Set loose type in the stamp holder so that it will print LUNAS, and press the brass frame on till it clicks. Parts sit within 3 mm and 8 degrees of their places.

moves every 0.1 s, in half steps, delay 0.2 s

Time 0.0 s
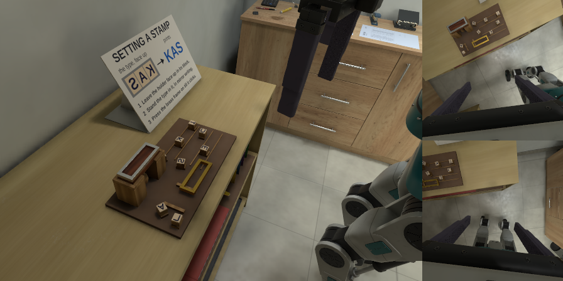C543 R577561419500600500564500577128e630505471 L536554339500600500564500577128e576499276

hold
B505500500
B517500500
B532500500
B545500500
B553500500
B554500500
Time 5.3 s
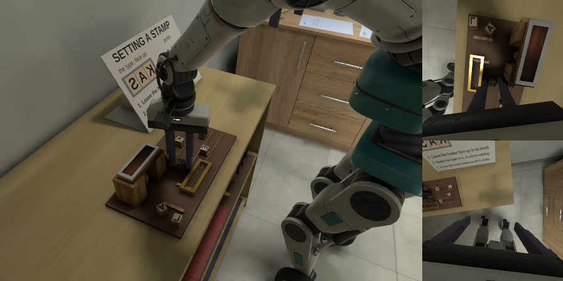C543 R550561441500600500564500577128e603505493 L484627365500600500401500511028e519506326

hold
L500496500500500500494
L500478500
L500456500
L496430494
L484412485498504499500
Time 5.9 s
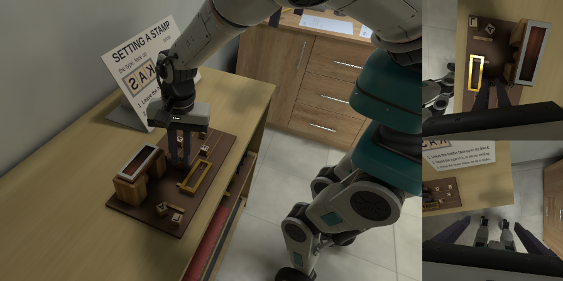C543 R550561441500600500564500577128e603505493 L483623365500600500401500511018e521504324

L461414463498514499500
L435430441498522499500
L418462426500528500500e502524479
L415488422500528500500
L428504434498524499500
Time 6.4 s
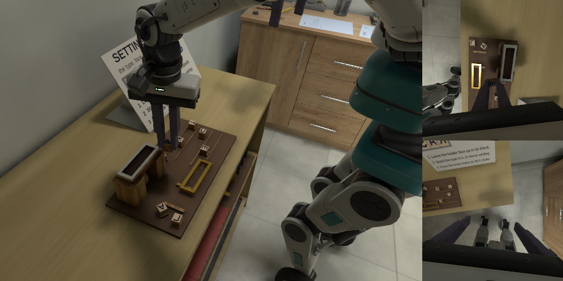C543 R550561441500600500564500577128e603505493 L470603354500600501403500526018e527503315

L447508450497518501500
L470510473
L489506491499504502500
L498504499
hold
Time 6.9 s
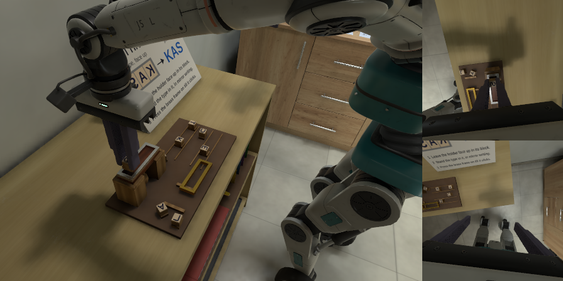C543 R550561441500600500564500577128e603505493 L459604342501600500408500538018e523510316

hold
hold
L499504502
L498508504500502500500
L499510502
L500508500
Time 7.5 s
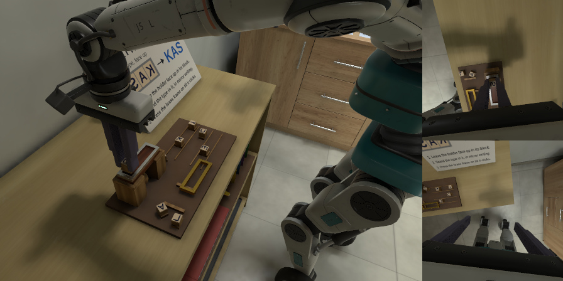C543 R550561441500600500564500577128e603505493 L459605343500600500408500539018e523510316

L500510500
L500510500
L501512498
L499510497
hold
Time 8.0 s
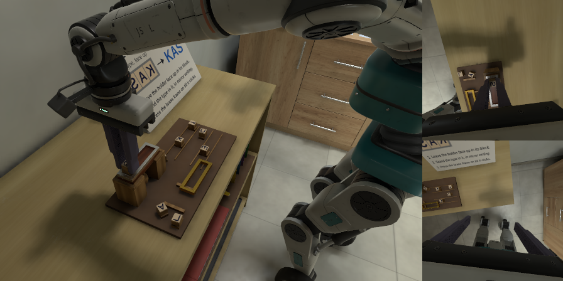C543 R550561441500600500564500577128e603505493 L459607343500600500408500540018e523511316

L500500500
hold
hold
L500500500500500500512
hold
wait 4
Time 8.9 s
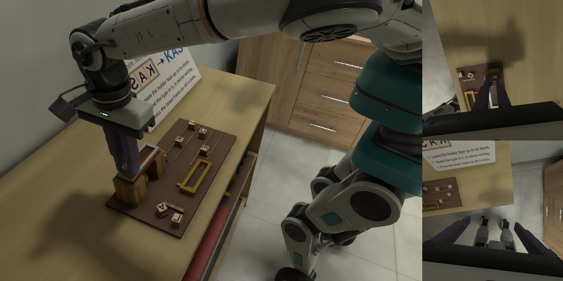C543 R550561441500600500564500577128e603505493 L458608343500600500408500540026e522511316

L500498500
L500486500
L503474499500502500500
L515464491500512500500
L528466479500526500500e531488465
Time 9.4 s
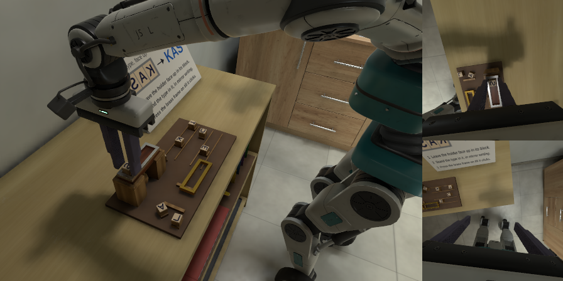C543 R550561441500600500564500577128e603505493 L459605343500600500408500540030e523510316

L547496465500544500500e541498452
L560534458500558500500e544504451
L560564459500556500500
L549574464498546499500
L531568476499528497500
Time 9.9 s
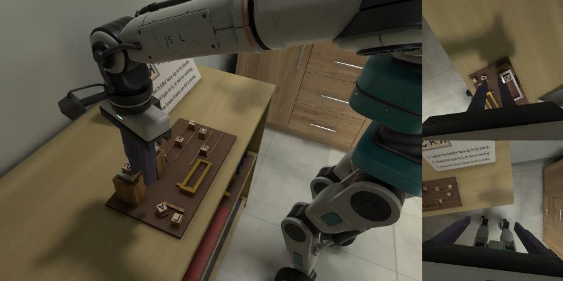C543 R550561441500600500564500577128e603506493 L471608334499600501432499574030e534510304

L513554490498512499500
L503534497
L500516500
hold
hold
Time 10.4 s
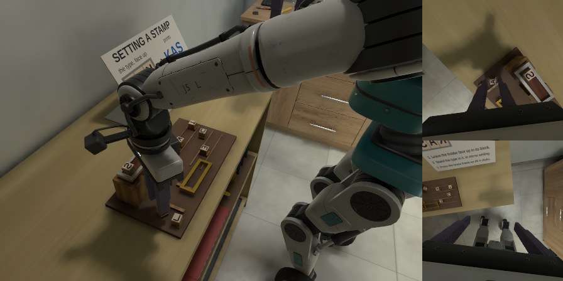C543 R550561441500600500564500577128e603506493 L475620331500600500443500582030e533514303

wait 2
L501510498
L501520498
L501524498
L500522500
L500516500
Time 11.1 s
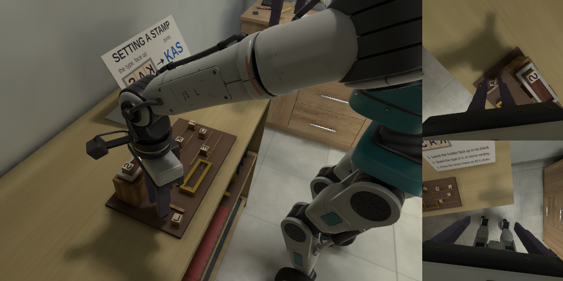C543 R550561441500600500564500577128e603506493 L475624331500600500443500582030e532516303

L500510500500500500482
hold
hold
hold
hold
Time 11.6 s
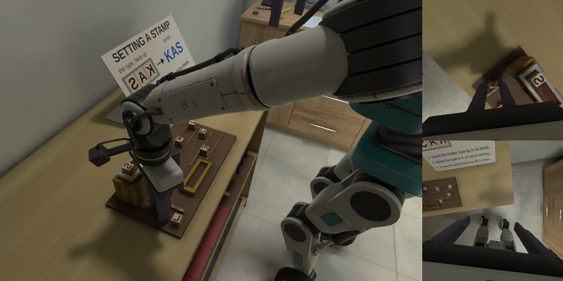C543 R550561441500600500564500577128e603506493 L475627331500600500443500582018e532518302

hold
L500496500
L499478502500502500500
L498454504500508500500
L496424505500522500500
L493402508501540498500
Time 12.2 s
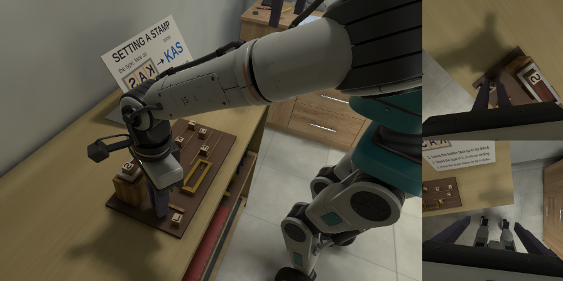C543 R550561441500600500564500577128e603506493 L475621331500600500445500583018e533515303

L490400515501558498500e514464502
L486414518500574500500
L483446521500588500500
L481476525500598500500
L479494526500606500500e480540502
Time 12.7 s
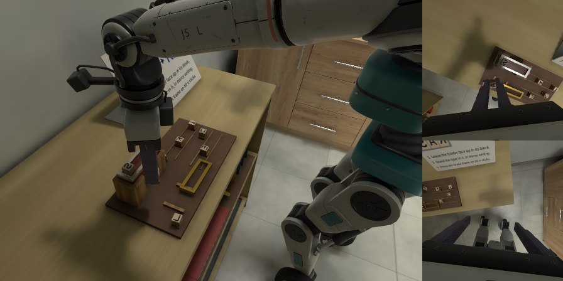C543 R550561441500600500564500577128e603505493 L472599335500600500501500600018e536509302

L479500526500610500500e476542505
L478502528500612500500e475546507
L478502528500612500500e475534514
L481502527500608500500e479508520
L479498526501602503500e482488523
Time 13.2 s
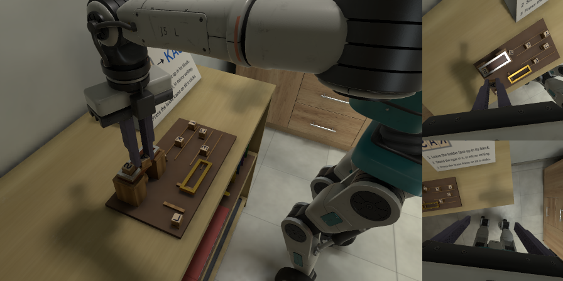C543 R550561441500600500564500577128e603505493 L466598342501600500586499550018e530520304

L481500525501592503500
L485504520500580500500
L487512516500564500500
L489516511502548501500
L493520506502528501500
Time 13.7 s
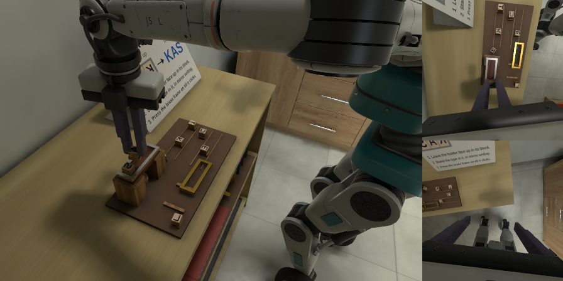C543 R550561441500600500564500577128e603505493 L462599348501600499596499473018e525516311

L498518504
L499516502499502502500
L500512500
L501508498500500500500
hold
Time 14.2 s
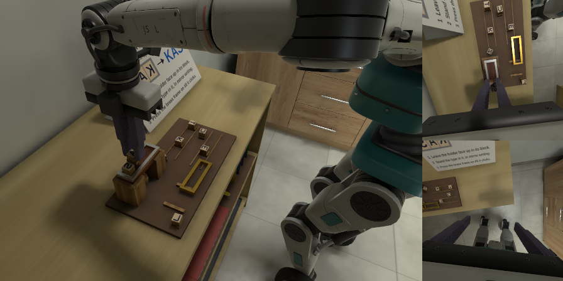C543 R550561441500600500564500577128e603505493 L461604349500600500592500460018e524517312

hold
hold
L499504497
L500508496
L499510497
L500510500
